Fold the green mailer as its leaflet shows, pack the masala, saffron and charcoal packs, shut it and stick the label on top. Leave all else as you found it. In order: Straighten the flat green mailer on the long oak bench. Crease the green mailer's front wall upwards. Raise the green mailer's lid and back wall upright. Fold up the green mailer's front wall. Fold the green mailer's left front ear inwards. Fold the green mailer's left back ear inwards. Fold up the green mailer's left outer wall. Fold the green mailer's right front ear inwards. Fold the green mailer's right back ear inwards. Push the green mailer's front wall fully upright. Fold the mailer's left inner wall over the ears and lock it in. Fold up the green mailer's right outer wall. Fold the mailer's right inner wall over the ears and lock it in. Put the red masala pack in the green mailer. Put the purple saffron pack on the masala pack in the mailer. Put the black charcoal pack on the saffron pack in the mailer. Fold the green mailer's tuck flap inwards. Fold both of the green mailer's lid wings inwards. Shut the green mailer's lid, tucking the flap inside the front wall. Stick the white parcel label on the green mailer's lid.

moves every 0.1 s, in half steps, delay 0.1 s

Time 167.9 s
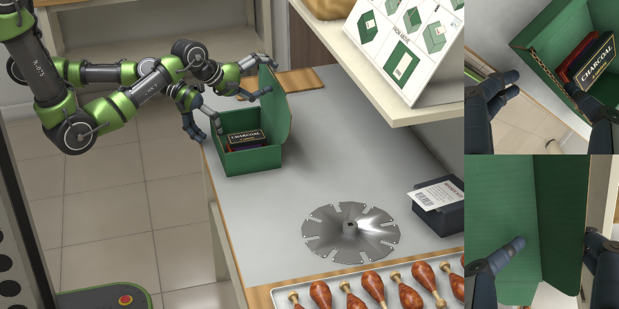C533 R503699636593519531518402506051t500471645i512540646m488538646e385689572 L460743646544588482572453449060t500540646i512462647m488462647e338690672

R479546495496500512500t500490502i500499501m500501501
R473550494494500515500
R471552493493500519500m500501501
R475546494493500519500i500491499m500493500
R480544497i500484499m500486500
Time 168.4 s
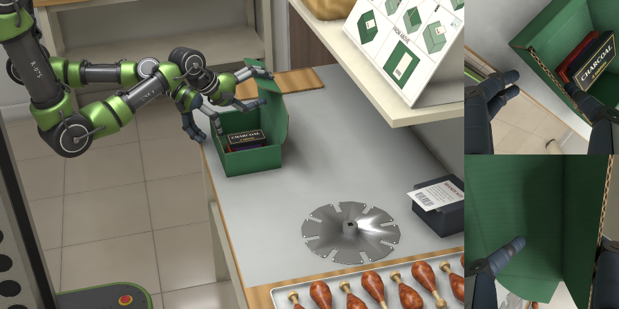C533 R499707635591527530526404508061t500467646i512546647m488545647e383689571 L460743646544588482572453449060t500540646i512462647m488462647e337690672

R488544498i500478499m500480499
R496542499497500508500i500475498m500476499 Lt500499500
R502542500i500473497m500473498
R506534501i500475496m500474497
R508520501i500485497m500482496
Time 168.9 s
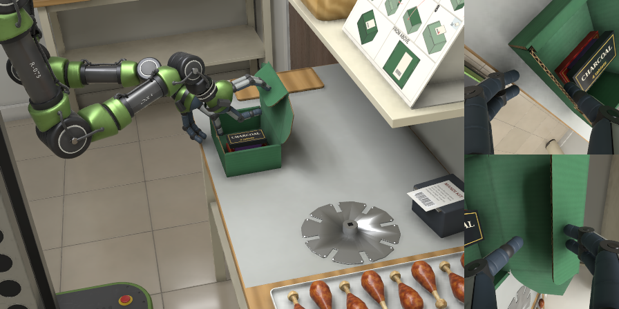C533 R497715635590532529531405510048t500466646i512528646m488534647e382690571 L460743646544588482572453449060t500540646i512462647m488462647e337690672

R506510499i500503501m500487497
R502504498i500511502m500493498
Ri500512503m500497500
R496498499500500502500m500501501 Lt500499499
R481484495499500504500m500503501 L496496497500498500500
